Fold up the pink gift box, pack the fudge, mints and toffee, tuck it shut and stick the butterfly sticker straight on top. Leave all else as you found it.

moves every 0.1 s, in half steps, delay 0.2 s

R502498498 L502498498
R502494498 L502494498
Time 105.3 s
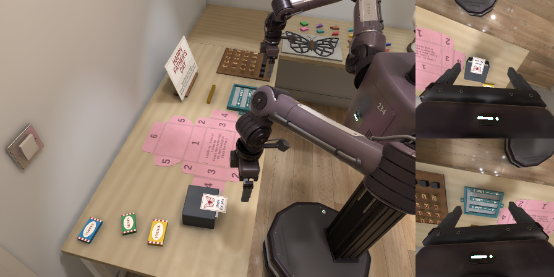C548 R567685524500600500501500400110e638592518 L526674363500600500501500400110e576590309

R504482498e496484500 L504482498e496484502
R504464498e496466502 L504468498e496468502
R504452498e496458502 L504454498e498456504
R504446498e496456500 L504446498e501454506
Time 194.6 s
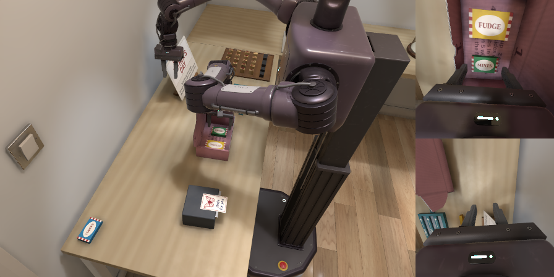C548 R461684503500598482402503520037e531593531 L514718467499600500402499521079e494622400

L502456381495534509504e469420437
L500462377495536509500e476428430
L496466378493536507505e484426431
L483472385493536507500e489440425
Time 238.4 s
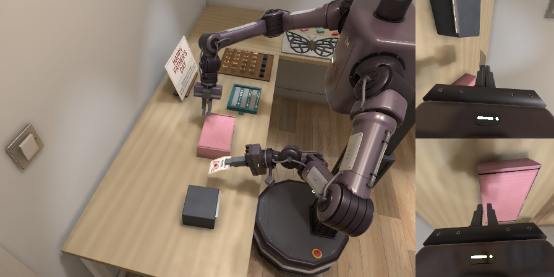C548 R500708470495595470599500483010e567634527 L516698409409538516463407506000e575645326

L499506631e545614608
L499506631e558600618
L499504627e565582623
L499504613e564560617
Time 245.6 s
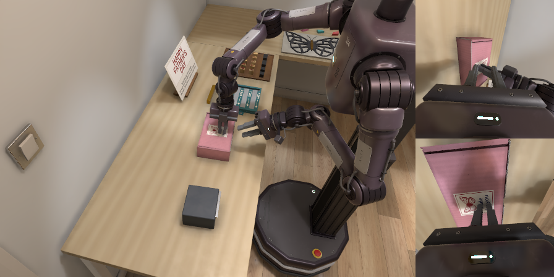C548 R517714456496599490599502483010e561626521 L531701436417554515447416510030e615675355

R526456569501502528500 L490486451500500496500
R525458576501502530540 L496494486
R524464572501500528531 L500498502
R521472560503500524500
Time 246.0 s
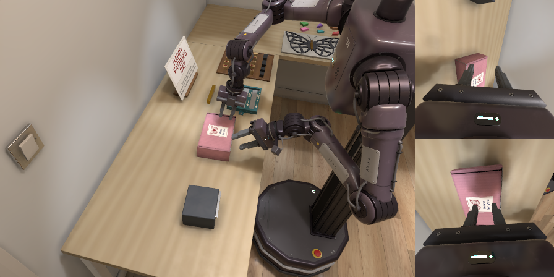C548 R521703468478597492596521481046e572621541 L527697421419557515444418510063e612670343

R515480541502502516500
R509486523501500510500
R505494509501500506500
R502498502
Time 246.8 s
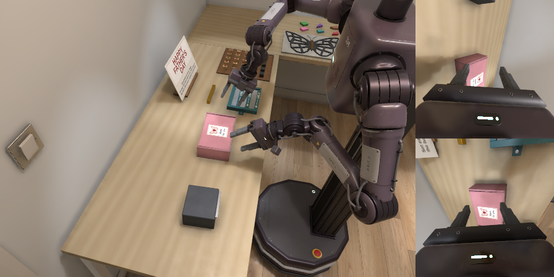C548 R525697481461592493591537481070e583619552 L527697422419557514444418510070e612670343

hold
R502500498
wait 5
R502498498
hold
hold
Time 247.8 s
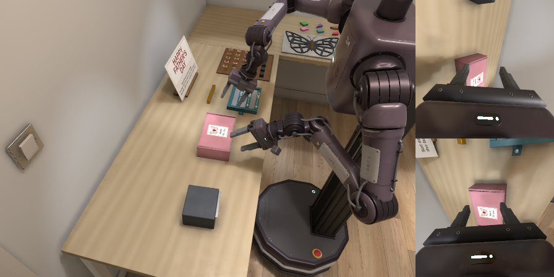C548 R525697480461592493591537481070e583619551 L527697422419557514444418510070e612670343

hold
hold
hold
hold
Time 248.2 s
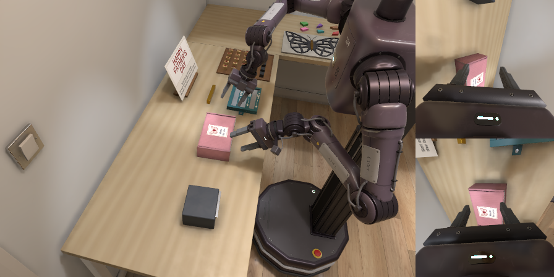C548 R525697480461592493591537481070e583619551 L527697422419557514444418510070e612670343

hold
hold
hold
hold
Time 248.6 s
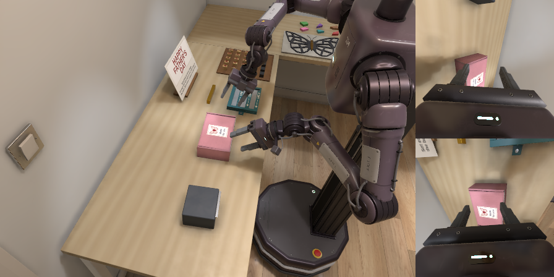C548 R525697480461592493591537481070e583619551 L527697422419557514444418510070e612670343

done
